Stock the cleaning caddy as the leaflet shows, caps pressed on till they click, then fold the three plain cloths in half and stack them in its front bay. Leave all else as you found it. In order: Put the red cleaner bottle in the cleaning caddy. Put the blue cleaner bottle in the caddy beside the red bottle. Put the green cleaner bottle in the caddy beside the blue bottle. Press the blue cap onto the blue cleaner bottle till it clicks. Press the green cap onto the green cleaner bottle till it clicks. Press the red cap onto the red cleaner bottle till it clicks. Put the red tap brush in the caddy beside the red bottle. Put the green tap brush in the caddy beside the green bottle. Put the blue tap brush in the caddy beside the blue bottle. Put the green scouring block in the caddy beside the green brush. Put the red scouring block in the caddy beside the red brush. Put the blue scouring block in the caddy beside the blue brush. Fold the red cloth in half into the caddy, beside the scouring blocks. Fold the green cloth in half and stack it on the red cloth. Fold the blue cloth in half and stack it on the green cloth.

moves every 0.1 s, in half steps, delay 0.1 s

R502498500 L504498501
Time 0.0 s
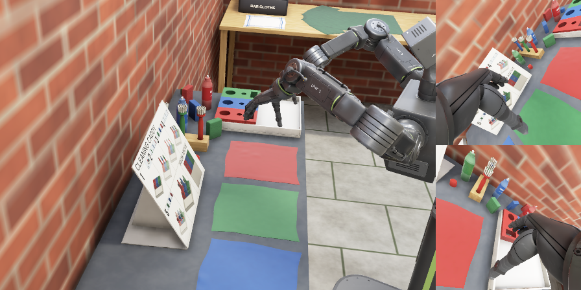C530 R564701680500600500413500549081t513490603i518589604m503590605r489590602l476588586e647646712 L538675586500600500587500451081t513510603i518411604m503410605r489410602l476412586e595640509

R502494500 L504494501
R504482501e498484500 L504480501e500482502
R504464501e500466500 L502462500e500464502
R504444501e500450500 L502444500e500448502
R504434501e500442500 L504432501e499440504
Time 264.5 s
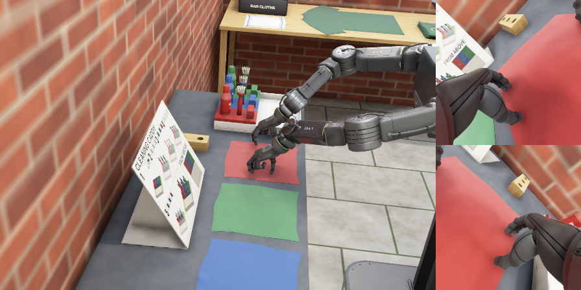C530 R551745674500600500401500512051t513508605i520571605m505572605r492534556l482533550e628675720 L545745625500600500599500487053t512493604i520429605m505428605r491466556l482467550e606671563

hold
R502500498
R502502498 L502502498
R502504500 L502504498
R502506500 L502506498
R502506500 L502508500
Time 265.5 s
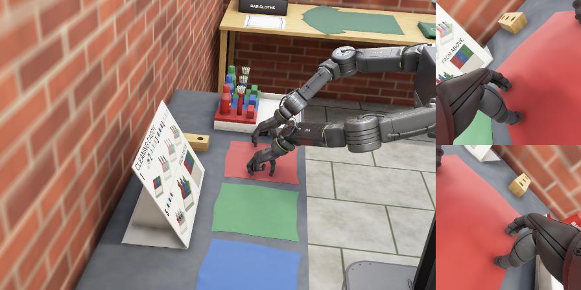C530 R551747674500600499401500512051t513508605i520571605m505572605r492534556l482533550e628676719 L545747625500600500599500487052t512493604i520429605m505428605r491466556l482467550e606672563

R502508500 L502506498
L502508498
hold
Rt500499500 Lm500500501
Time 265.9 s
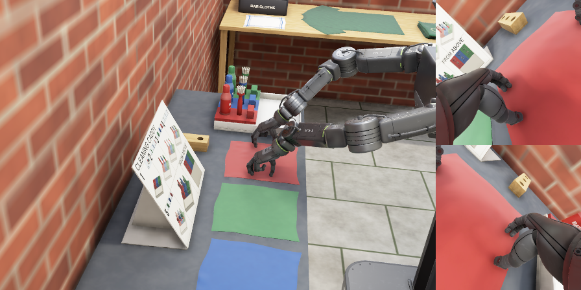C530 R551747674500600500401500512051t513508605i520571605m505572605r492534556l482533550e628676719 L545747625500600501599500487053t512493604i520428605m505428605r491466556l482467550e607672563

hold
Lt500499500
Li499500500
hold
Rt500504500i500495500m500495500 Lt500494500i500505500m500505501
R502506500 L502506498
hold
Ri500495500m500495500 Lt500495500i500505500m500502500
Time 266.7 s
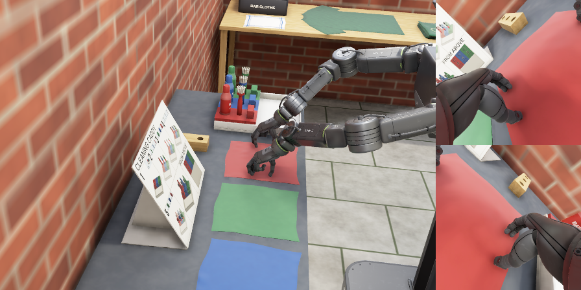C530 R550747674500600500401500512049t513507605i520568605m506571605r492534556l482533550e627676719 L544747625499600500599501487048t512491604i520432605m506429605r491466556l482467550e607672564

Ri500495500 L504506501t500495500i500505500m499500500
Rt500500499i500495500 Li500505500
Ri499494500m500495500 Li500506500
Rt500499500 Lt500495500
Rm500495500 L504504499
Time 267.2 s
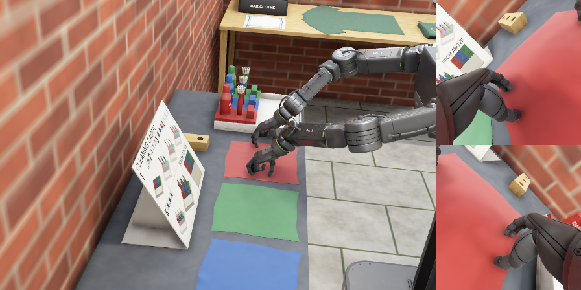C530 R550747674499600500401499512046t513508604i520565606m506568605r492534556l482533550e627677719 L544747625500600501599501488044t512488605i520435606m505429605r491466556l482467550e607672564

Ri500493499m500495500 Lt500495500i500501499
Rm500495500 L504506499
Ri500498499m500495500
L502504498498500500500t501495500
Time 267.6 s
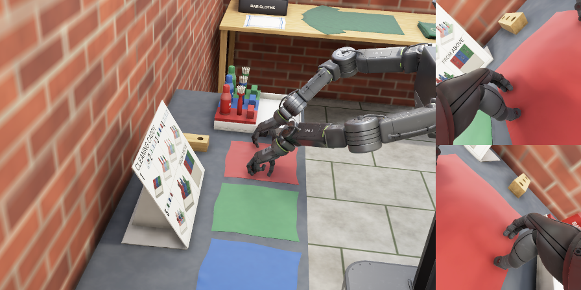C530 R550747674499600499401499512043t513507604i520560605m506565605r492534556l482533550e627677719 L545747625500600501599500488041t512486605i520436605m505428605r491466556l482467550e607672563

Rt500512500i499496500m499494499r500500499l500500499
R504506499t501523497i499489498m499489497r500500497l500500498 Lm501500500
Rt502532492i498485496m499485495l501500498 L502506500t500495499
Rt503532491i499487496m499486495l501500498 L500506500t500494499
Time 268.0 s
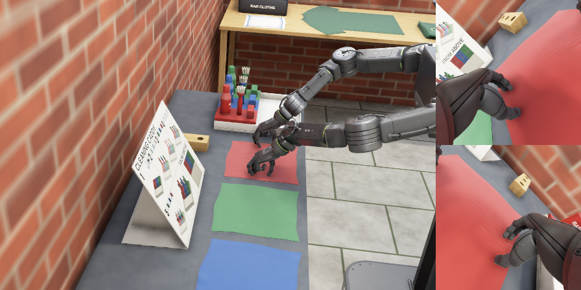C530 R551747674500600499401500512030t512514605i519554604m505558604r492534554l482533549e627677719 L545747625500600500599500488040t513485605i520436605m505427605r491466556l482467550e606672564

R500504500t502524492i499489497m500489497r500500498l501501498
Rt498488504i501508503m500505504r500500502l500500502 Li500502500m500502500
R502500500t498485506m501503505r500500503 Lt501482496i499507499m500508499r500500498l501500499
R502504500i501509503m500501504 Lt503472492i499512498m499513498l501500498
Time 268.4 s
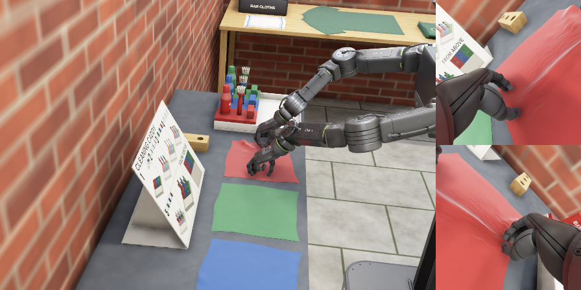C530 R551748674500600499401500512005t514532601i519548603m505551603r492534553l482533548e627677719 L545747625500600500599500488040t512485605i520437605m505428605r491466556l482467550e607672564

L502504500t503471490i498513497m499515497r500500497
Rm500497501 Lt502479492i499511497m499514497l501500498
Rm500497501 L504502501t501489496i499509498m500510498r500500498l501500498
Rm500496501 L502504500i499509498m500507499r500500498
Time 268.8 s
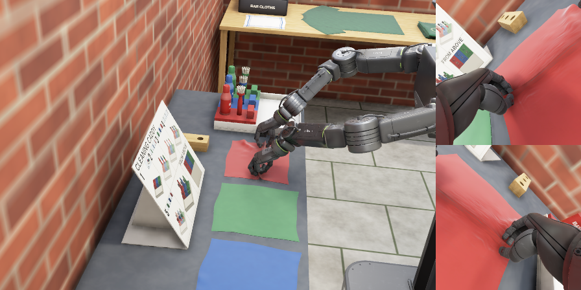C530 R550747674500600500401500512012t513526604i519553605m505549605r492534556l482533550e627677719 L544748625500600500599500488001t515459597i519448603m505443602r491466553l482467547e606673564

R504506499t500498500i500501500m500499500 L502504500t501491497i499511498m500505500r500500498l500500498
Rt501512497i499494499m500495498r500500499l500500499 Lt501490496i499512497m500505500r500500498l500500498
R504506499t502523491i499488496m499490494r500500497l500500498 Lt501489495i499513496m500505499r500500498
Rt503528488i498485495m499487493 Lt501487494i499514495m500505498r500500498l500499498
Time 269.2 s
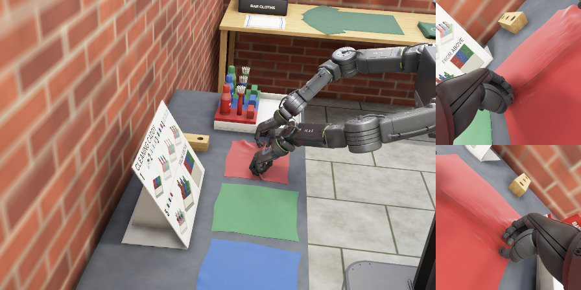C530 R550747674499600500401499512009t513529603i519555605m505546604r492534555l482533550e627677719 L544747625500600500599500488000t515459599i519448604m505448602r492466551l482467545e607673564

Ri498486495l501500498 Lm500505498r500499498
R504504501t502518491r500500498l501500498
R504506501i499489496m501490495r500500498 Lt501487493i498515495m500505498r500499499l500499499
Rt502518491i499488496r500500498l500500498 Lt501486493r500499499
Rt502519491m500489495r500500498l500500498 L504504501m500505498
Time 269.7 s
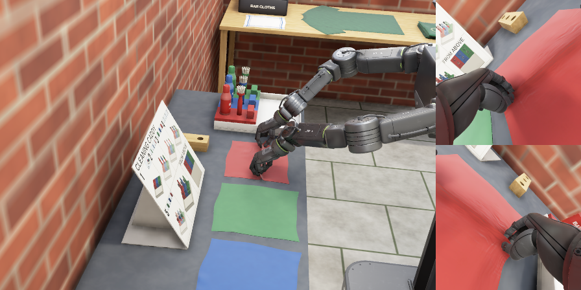C530 R551748674499600500401500512000t514536601i519550604m504544603r492534552l483533547e627677719 L544747624500600500599500488000t515458599i520448604m505449602r492465548l482466543e607673564

Ri498487495r500500498 Lm500505498r500499499
Rt501520490m497488494r500500498l500500498 Li497516495m500506498
Rr500501498 L502506500t501486493
R502506500m498487493l500501499
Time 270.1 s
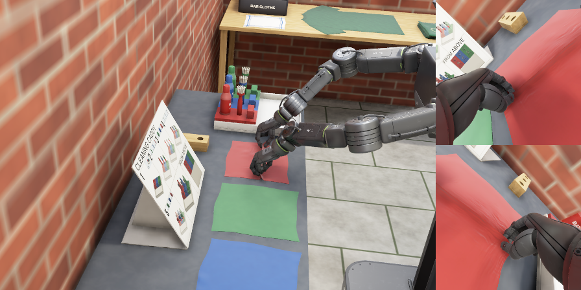C530 R551747674499600499401499512000t515536602i520550604m506544604r492534549l482533545e628677719 L545747624499600500599500488000t515458599i520448605m505449603r492464547l482465543e607672564

Ri498487495l500501499 L502506500t501484492i498517494m500506497
Rr499501499
Rl500501499 Li498518493m499507497
Lt501484491m499507497
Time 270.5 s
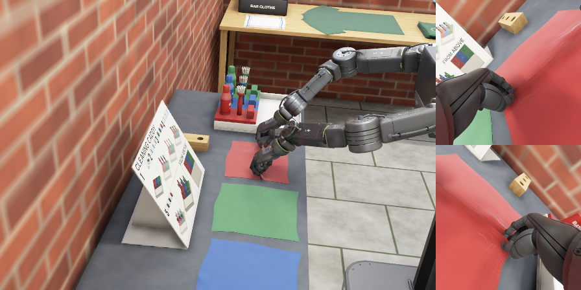C530 R551747674499600499401499512000t515536602i521549604m504543604r492535548l482534543e628677719 L545747625499600500599501488000t515458600i520448606m505450603r492464547l482465543e607672564

R502504498t501521490r500501499 L502506500
hold
R502506498
hold
Ri497486495m500487493
R502504498
Rt502521489
R502506498t502522488
L502504500
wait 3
R500502498t501519491i497489495m501490494r500500501 L500502500t501487493i498515494m500505497
R498500500t499503498i498500499m501503499r500499503l501499503 L498500500t499503500i499504498m501497500r500501503l500500502
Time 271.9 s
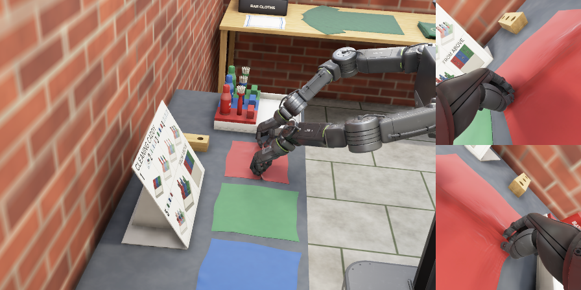C530 R551747674499600500401500512000t515535602i521549605m504543605r492536547l482535543e628677719 L544747625500600500599500488000t515458600i520448606m504450603r492464547l482465543e607672564

R496496499t498485502i499512500m501517501r500498507l501498506 L496496501t498522504i500491500m501488502r500502507l501502506
R494494501t499478502i500516500m502519500r500499505l500499505 L494494501t498529504i500486500m501485502
R494490501t499475502i500518500m503522500 L494490501t498528504i501485500m500487502l500501503
R494490501t500486501i500511500m503517500r500500502l500500501 L494490501t499515501i500489499m500494500r500500502l500500501
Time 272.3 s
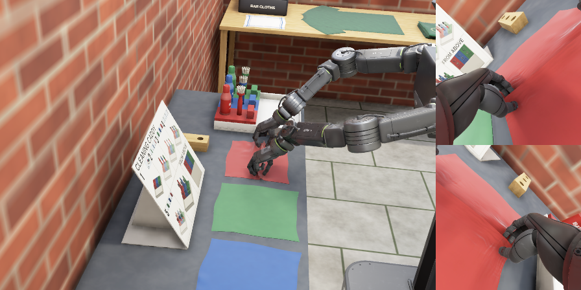C530 R550747674500600499401500512025t513521604i520561605m504558605r492534553l482533548e627677719 L543747625500600500599500488027t513478604i520439606m506438605r492466554l483467548e606672564

R494492501t500495500i500503500m503513499l500500501 L494492501t500505500i500497500m500498500r500500502l500500502
R492496500m501503500 L494496501l500500501
R492498500m499497501r500500502l500500501 L492498500i500502500r500500501l500500501
R492498500i500499500m499494501 L494498501
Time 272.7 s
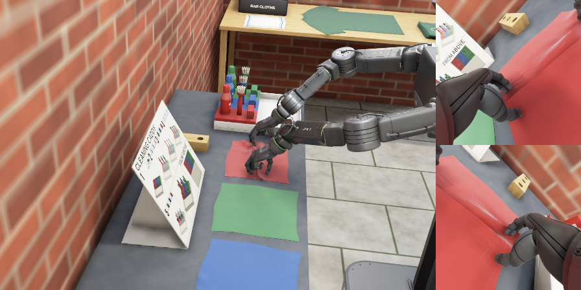C530 R548746674500600500401500512044t513512604i520567605m507571604r492534554l482533549e627676718 L542746625500600500599500488041t513487604i520433606m505434605r492466556l482467549e606672565

R494498501 L494498501i500501500l500500501
R493498503 L494498501
R493498503 L494498501
R494500501 L494498501
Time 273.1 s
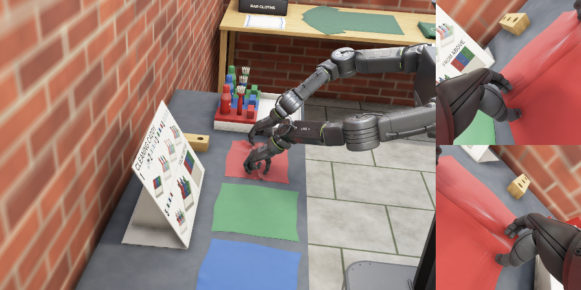C530 R547746675500600500401500512041t513512604i520566605m506566605r492534556l482533549e626676717 L541746625500600500599500488040t513487604i520434605m505434605r492466556l482467550e606672565

L496500501
hold
R502498500
R502498500 L502498500
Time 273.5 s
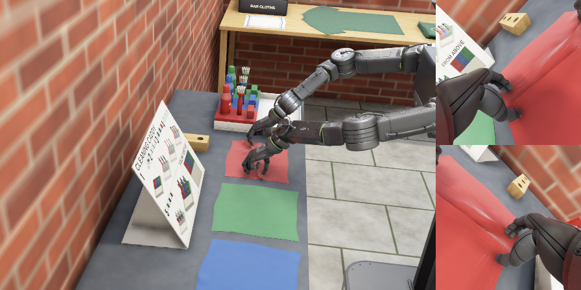C530 R546746675500600500401500512041t513512604i520566605m506566605r492534556l482533549e626676716 L540746625500600500599500488040t513487604i520435605m505434605r492466556l482467550e606672566

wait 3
R502500498 L502500498
R502502498 L502502498
R502504498 L502506498
R504506501 L502506500
R504508501 L504508501
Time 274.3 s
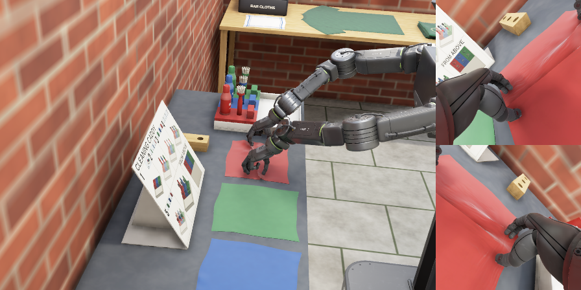C530 R546747675500600499401500512041t513512604i520566605m506566605r492534556l482533549e626677716 L539746625500600500599500488040t513487604i520435605m505434605r492466556l482467550e606673567

R504508501 L504508501
R502508500 L504508499
L502508498
Ri500499501m499500501 L502510498
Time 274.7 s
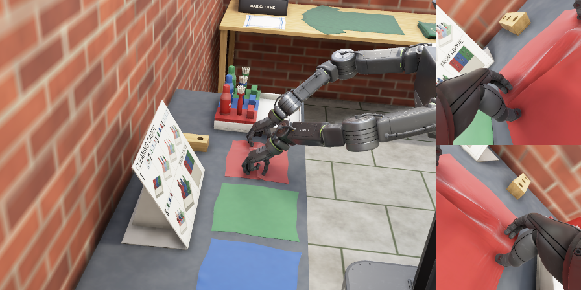C530 R546747675499600499401500512041t513513604i520566605m506566605r492534556l482533549e626677716 L540747625500600500599500488041t513487604i520434605m505434605r492466556l482467550e606673567

Lm500501500
Rt500501500
Ri501499500
hold
Lm500501501
hold
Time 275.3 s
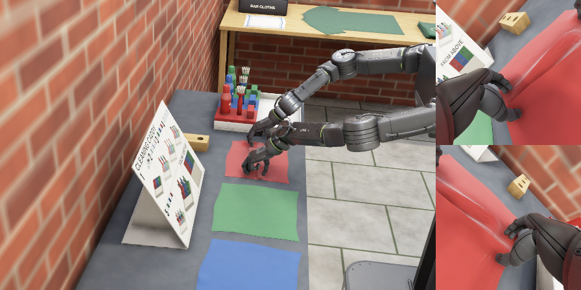C530 R546747675499600499401499512040t513513604i520566605m505565605r492534556l482533549e626677715 L539747625499600500599501488041t513488604i520435605m505434605r492466556l482467550e606674567

hold
Lt499499501
Lm500501501
Rt500505500i500495500m500495500 L502508498t500495500i500505500m500505500
R500506502 L498508500t500494500
R496506501 L496508499i500505500
R496506501t500504500i500495500m500495500 L494506501t500499500i500505500m500501500
R494506501t500504500i500494500m500495500 L494506501i500505500
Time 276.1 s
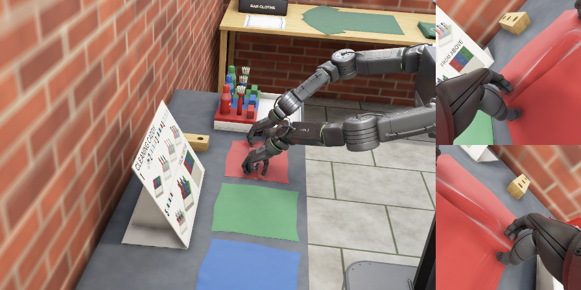C530 R545747675499600499401499512034t513516604i520564606m505562605r492534556l482533549e626677715 L539747625500600500599500488038t513488605i520439605m505435605r492466556l482467550e606674568

R494506501m500495500 L492506500i500506500m500499500
R494506501t500504500i500494500m500495500 L492504500t500498499i500506500
R496506501t500504500i500494500m500495500 L494506501i500506500
R496506501t500504500i500494500m500495500 L494506501i500506499
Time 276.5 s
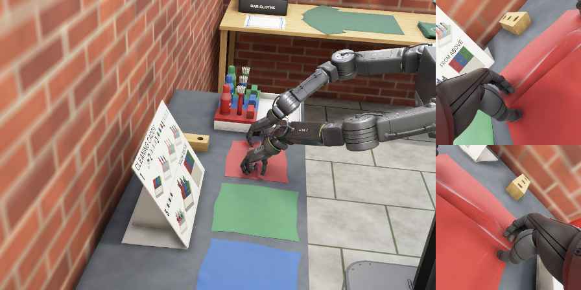C530 R544747675499600499401499512026t513519605i520559605m505557605r492534556l482533549e625677714 L538747626500600500599500488037t513489605i520444606m505436605r492466556l482467550e606674569

R496506501t500505500i500494500m500495500 L494506501i500506500
R494506501t500505500i500494500m500495500 L494504501i500506500
R494506501t500505500i500494500m500494500 L494504501
R494506501t500505500i500493500m500494500 L494506501i500506499
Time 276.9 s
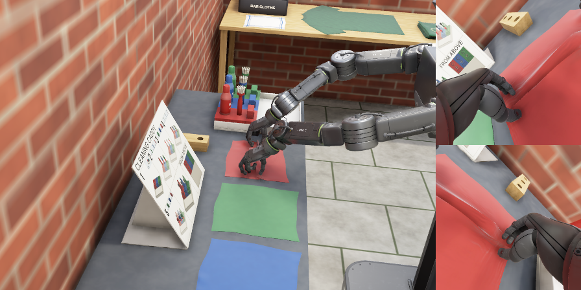C530 R542747675499600499401499512016t513524605i520553606m505552606r492534556l482533549e625678713 L536747626500600500599500488033t513488604i520450606m505436605r492466556l482467550e606674570

R496506501t500505500i500493500m500494500 L496506501i500506499
R498506502t499505500i500493500m500494500 L496506501i500505500
R500506500t499506500i500492499m500494500 L498504500i500505500
Rt500507499i500492498m500493499 Lt500498500i500505499
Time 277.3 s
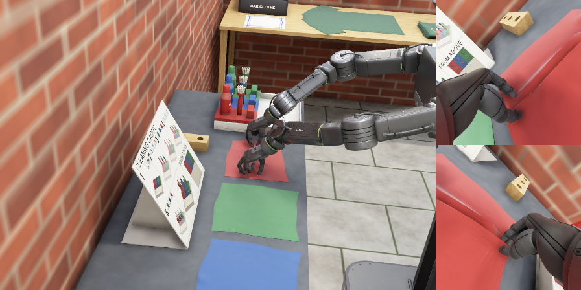C530 R541747675499600500401499512005t513528605i520547606m506546606r492534556l482533549e625678712 L535747626500600500599500488031t513490604i520455605m505437605r492466556l482467550e606674571

Rt500506499m500497499 L502506500t500496500m500500501
R502504500t501517495i497491497m499492496r500500499 Lt501485499i498505498m500505499r500500499l500500499
Rt502527489i495486494m498487493r500500497l501500498 Lt502474495i497508496m500511497r500500497l501500498
Rt504535483i493482492m497484490 Lt503466490i496511494m500515495
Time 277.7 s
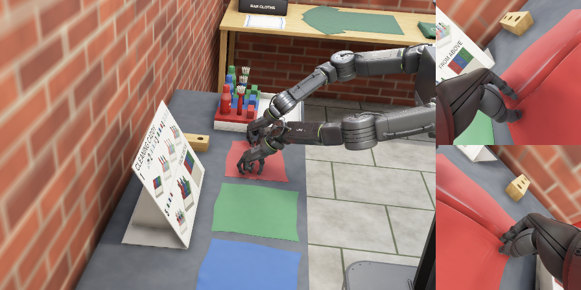C530 R541747675500600500401500512003t513528606i521543606m506543606r492534556l482533549e625678712 L535747626500600500599500488028t513489604i520461604m505436605r492466556l482467550e606674571

R500506502 Lt503469490i496511495m499513496l501500498
Rr500500498l500500498 Lt502478492m499509498r500500498l501500498
Rr500500498 Lt503483494i496509495m500506499r500500498
Rm497484490r500500498l500500498 Lt505483493m500506499r500500498l500500498
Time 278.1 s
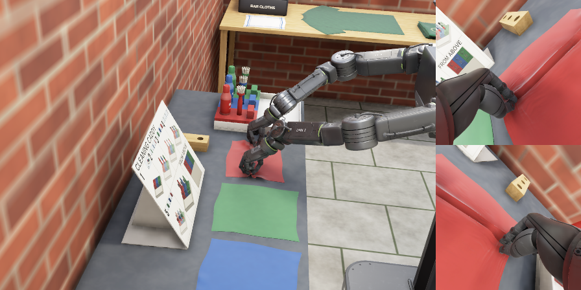C530 R541747675500600499401500512000t512529606i520540605m506542606r492534553l482533547e625678712 L535747626500600500599500488000t511468600i518466602m505451601r492466553l483467548e606675571

Rr500500498l500500498 L500502500t505483493m500507499r500500498l500500498
Rr500500498 Lt505484493r500500498
Rr500500498l500501498 Lm500508498r500500498l500500498
Rr500500498 Lt505483493i496507496r500499498
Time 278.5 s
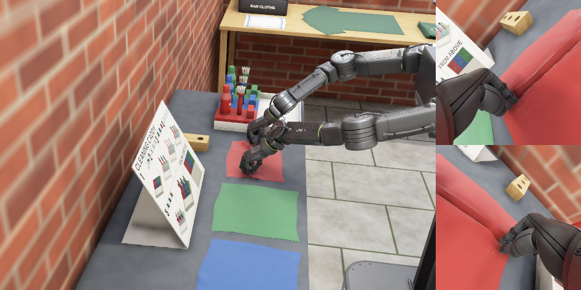C530 R541747675500600499401500512000t512529606i520539605m506542606r492534550l482533545e625678712 L535747626500600500599500488000t510464600i518467602m505453602r492467550l483467545e606675571

R500502502r500501498 L502498500m500508497l500499499
R500494502l500501499 L502490500t505483492l500499499
R500484502 L502482500m499509497r499499499
R500476502t504535483r499501499 L502474500t505483491l500499499
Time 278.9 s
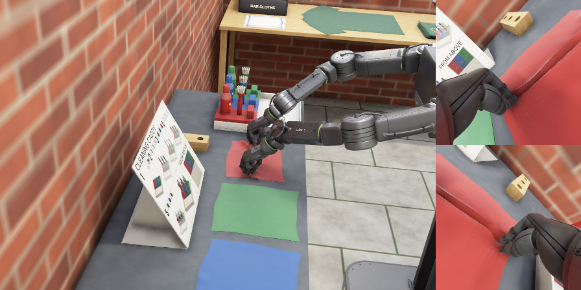C530 R541746675500600500401500512000t512529606i520539605m506542606r492535548l482535543e625677712 L535747626500600500599500488000t510464601i519466602m506452603r492466548l482466544e606674571

R502468500 L502468498m499509496
R504466501 L504466499r500499499
R504466499r500501499 L504468499
R502470498 L504470501r500499499
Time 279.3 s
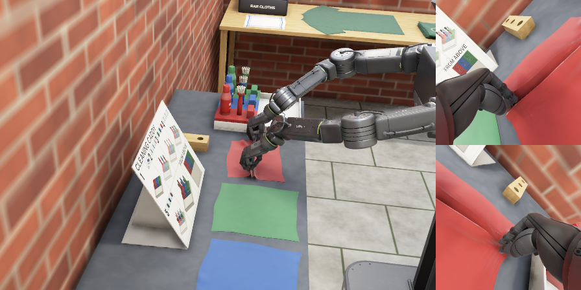C530 R541742675500600500401500512000t512529606i520539605m506542606r491535547l482535543e625675714 L535742626500600500599500488000t510464601i519466602m505453603r491465547l482465543e605672569

R502470498 L502470500
R502470500 L502470500
R502468500 L502470498
R502468500 L502468498
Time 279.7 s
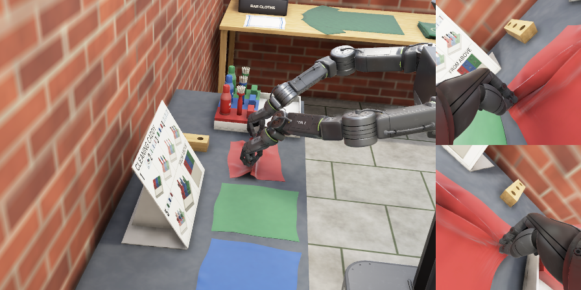C530 R541738675500600500401500512000t512529606i520539605m506542606r491536547l482535543e625673715 L535738626500600500599500487000t511463601i519466602m505453603r492464547l482465543e605670568

R502474500 L502474498
R504484499
L504492501
hold
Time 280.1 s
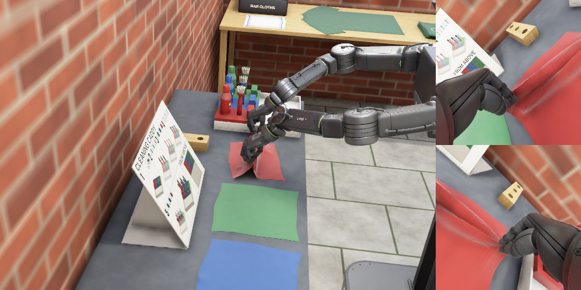C530 R541734675500600500401500512000t512529606i520539605m506542606r491536547l482535543e625671716 L535734626500600500599500488000t511463601i519466602m505453603r492464547l482465543e605668567

R502498500
hold
hold
hold
hold
hold
hold
hold
Lt505484492
L502498498
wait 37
R502484498 L502484500
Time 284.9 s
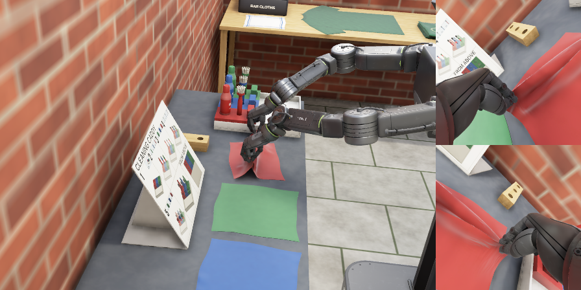C530 R541734675500600500401500512000t512529606i520539605m506542606r491536547l482535543e625671716 L535734626500600500599500488000t511462600i519466602m505453603r492464547l482465543e605668567

R502470498 L502470500
R502458498e498476502 L502458500e496476499
R504454499 L504454499
R504452501 L504454499
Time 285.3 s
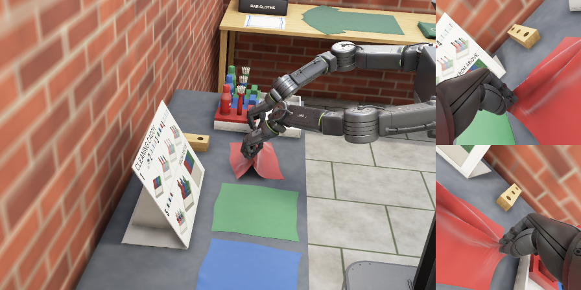C530 R541730675500600499401500512000t512529606i520539605m506542606r491536547l482535543e625670717 L535730626500600500599500488000t511462600i519466602m505453603r492464547l482465543e605666566

R504452501 L502454498
R502452500 L502452498
R502452500 L502452500
R502452500 L502452500
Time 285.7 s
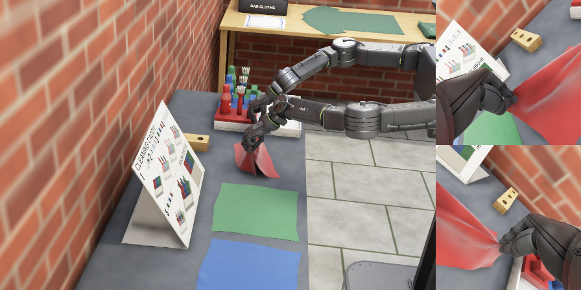C530 R541723675500600500401500512000t512529606i520539605m506542606r491536547l482535543e625666718 L535723626500600500599500488000t511462600i519466602m505453603r492464547l482465543e605662565

R502454498 L502452500
R502454498 L502452500
R502452498 L502452498
R504452499 L504454499e500476502
